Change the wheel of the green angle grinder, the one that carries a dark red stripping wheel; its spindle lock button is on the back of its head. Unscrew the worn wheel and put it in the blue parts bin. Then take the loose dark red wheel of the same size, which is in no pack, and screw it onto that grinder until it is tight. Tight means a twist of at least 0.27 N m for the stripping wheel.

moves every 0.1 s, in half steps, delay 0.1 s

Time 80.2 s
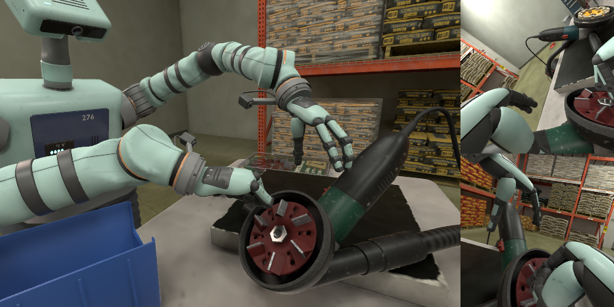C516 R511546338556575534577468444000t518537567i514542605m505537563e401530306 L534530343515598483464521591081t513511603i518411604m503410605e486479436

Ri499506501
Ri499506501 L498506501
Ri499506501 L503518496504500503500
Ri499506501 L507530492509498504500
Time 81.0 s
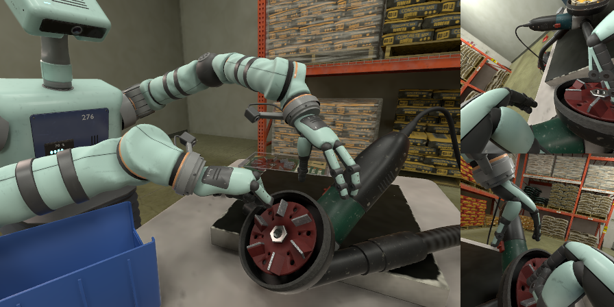C516 R511546338556575534577468444000t518537567i514542605m505537563e401530306 L536539340511599491463512592081t513511603i518411604m503410605e486489428

Ri499506501 L505554497505498502500
Ri499506501 L503544501504498500500
L500534504
L499526503
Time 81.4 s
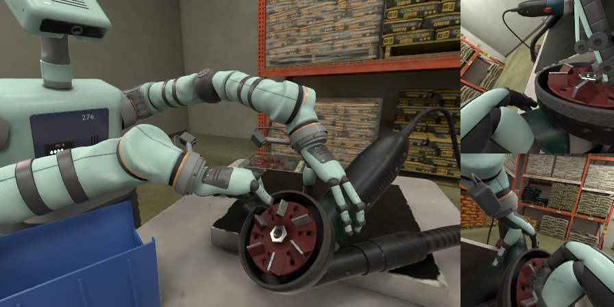C516 R511546338556575534577468444000t518537567i514542605m505537563e401530306 L538552338508600498461504592081t513511603i518411604m503410605e485499421

L500518504500500500500
Ri499507501 L497508504
Ri499506501 L496506504
hold
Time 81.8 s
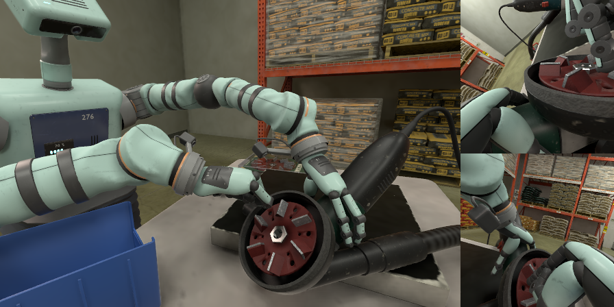C516 R511546338556575534577468444000t518537567i514543605m505537563e401530306 L538556338508600498461505592081t513511603i518411604m503410605e485502420

Ri499505500
Ri499505500 Lm501500501
Ri499505500 Lt500495501i500509501m500507501
Ri499505500 L496502504
Ri499505500 Lt500494501i500507501
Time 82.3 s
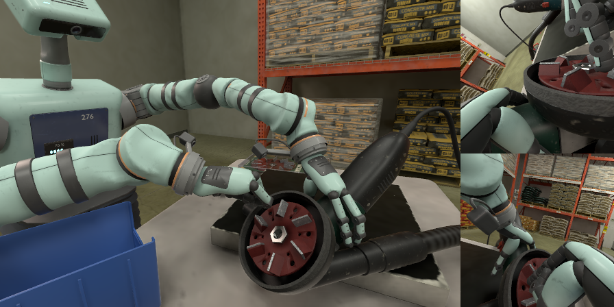C516 R511546338556575534577468444000t518537567i514543605m505537563e401530306 L538556338508600498461505592081t513510603i518413605m503410605e485502420

Ri499505500 L496502506t500493500i500506500
Ri499505500 Lt500494500i500505500m501507501
Ri499505500 Lt500495500i500505500
Ri499505500 L496504506t500494500i500499500
Ri499505500 Lt500494500m500507501
Ri499505500 Lt500499500
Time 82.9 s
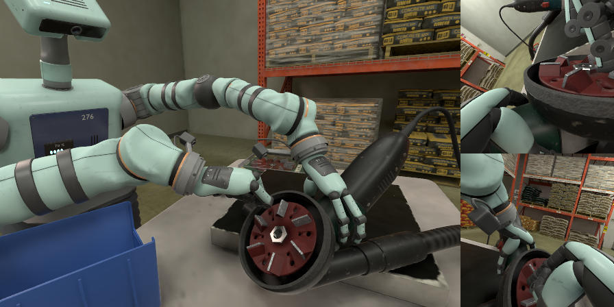C516 R511546338556575534577468444000t518537567i514543605m505537563e401530306 L538556338508600498461505592069t513499604i518423605m503412604e485502420

Ri499505500
Ri499505500 Lm500506500
Ri499505500 Lm500505500
Ri499505500 Lm500505500
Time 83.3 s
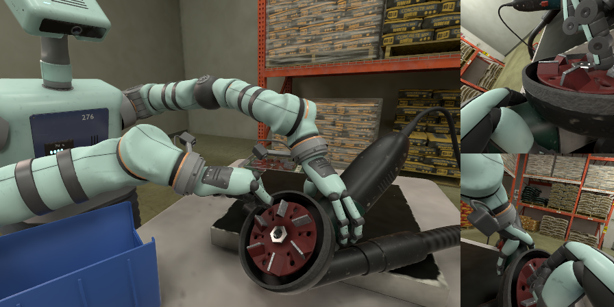C516 R511546338556575534577468444000t518537567i514542605m505537563e401530306 L538557338508600498461505592066t513498604i518421605m503418605e485503420

Ri499505500 Lm500505500
Lm500505500
Lt500493500i499505500m500502500
Lt501474498i499517500m500508499
L494494505t503459491i499527498m500514498
Lt504454487i499531496m500517498
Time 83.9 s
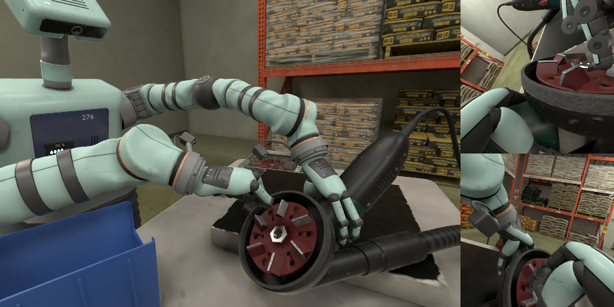C516 R511546338556575534577468444000t518537567i514542605m505537563e401530306 L538557338508600499461504592059t513495604i518424605m503424605e485503420

L496494504500500500500t504454486i499533495m501519497
Lt505454485
Ri499506501
R498500505i499506501
R494494501i499506501 L496492504
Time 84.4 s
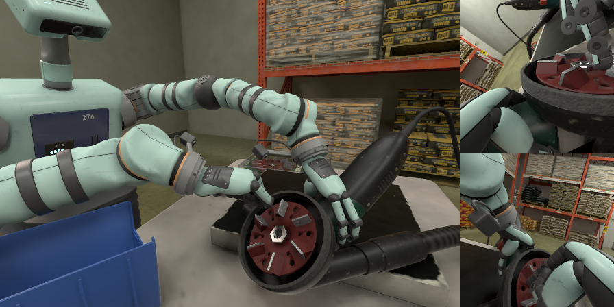C516 R511546338556575534577468444000t518537567i514542605m505537563e400530306 L538557338507600500461503592057t512494605i517424605m503425605e485502420

R488488499i499506501 L496488504
R482482495i500501500 L496480504497498499500
R479478495i500497499 L494472505496496500500
R485478501496496500500 L496466509494492501500
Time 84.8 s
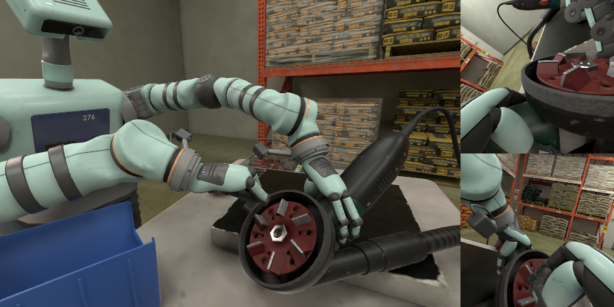C516 R509544337556575534577468444000t518537567i514543605m505537563e399529305 L538557338507600499461503592057t512494605i518424605m503425605e485502421

R491482509493492499500i500499500 L495462513492490502500
R493484513491488500500 L495464522493488504500
R492486515490488498500 L495468530493488504500
R493488517490490498500 L495460534491486504500
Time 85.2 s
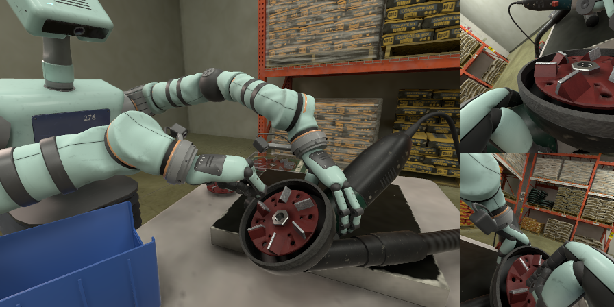C516 R508541338554577534580465451000t518537567i514540605m505537563e398526303 L539554341505600495455507589057t508494604i519424605m504424606e487497425

R493488517489490501500 L495466536491484504500
R493488517489488501500 L496474533493486504500t511454485m499519496
R494490514490488498500 L495486530495488503500
R496494509 L496490520496490502500
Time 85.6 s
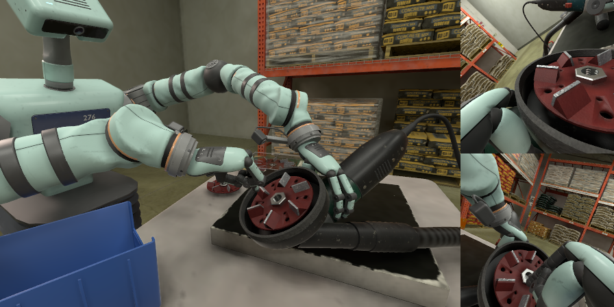C516 R508540341551580532584462461000t518537567i514540605m505537563e398524303 L539552347502599489448511585056t501493603i520426606m505423606e490491434

R498500505 L496492509
R498502505500500500500 L496492504
R497500504 L496492504
hold
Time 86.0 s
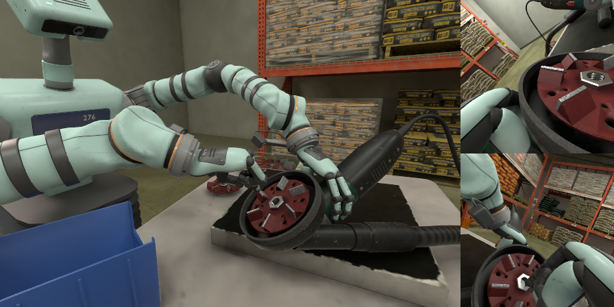C516 R508540341551580532584461463000t518537567i514540605m505537563e399524303 L539554348501599487446512584056t499493603i520426606m506423606e490491436

R496496504
hold
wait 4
R494494505
hold
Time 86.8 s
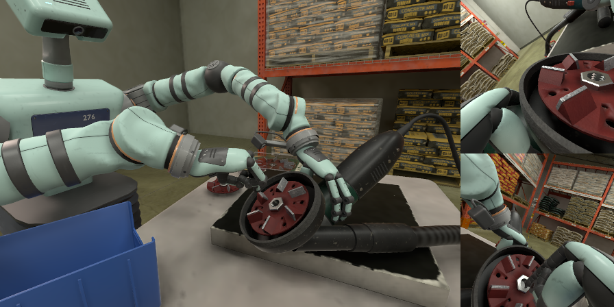C516 R509541342551580532584461463000t518537567i514540605m505537563e399524304 L539555348501599487447511584056t499493603i520426606m506423606e490491435

hold
hold
L496488504
L496492506
L496496509
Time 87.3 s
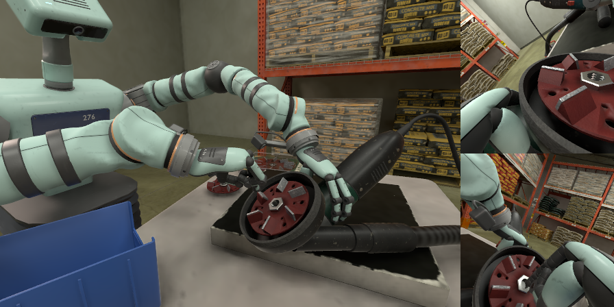C516 R508540342551580532584461463000t518537567i514540605m505537563e399524304 L539555348501599487446512584056t499493603i520426606m506423606e490491435

L495496512
L495496516
L495496521
L492496524
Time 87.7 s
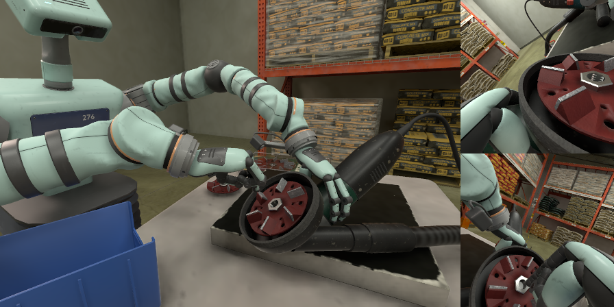C516 R508541342551580532584461463000t518537567i514540605m505537563e399524304 L539555349502599487447511584056t498492603i520426606m506423606e491491436

L491496527e499490503
L492496524
L493496521500494500500
hold
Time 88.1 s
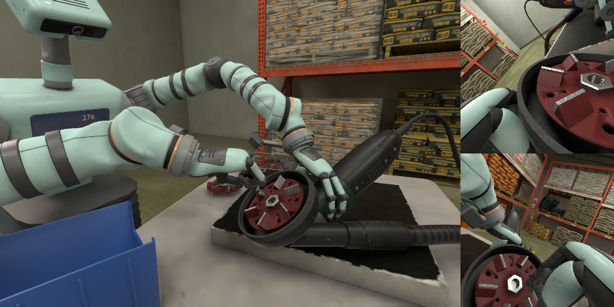C516 R508541342551580532584461463000t518537567i514540605m505537563e399524304 L538555351502599488447511584055t496491602i520425606m506422606e490489438

L495496513
hold
hold
L496496509t522456488i497531494m497521496
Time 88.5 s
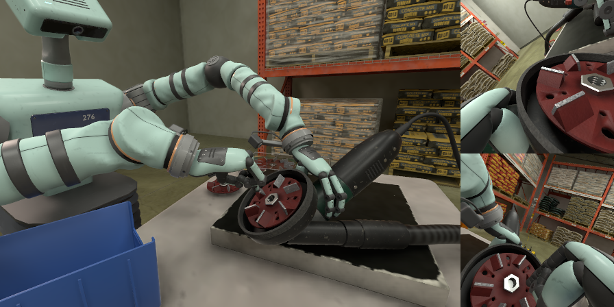C516 R508541342551580532584461463000t518537567i514540605m505537563e399524304 L538555352502599488447511584055t495491602i520426606m506422606e491488439

hold
R497494504
hold
L495496503t523456487
L494494496
L491494491
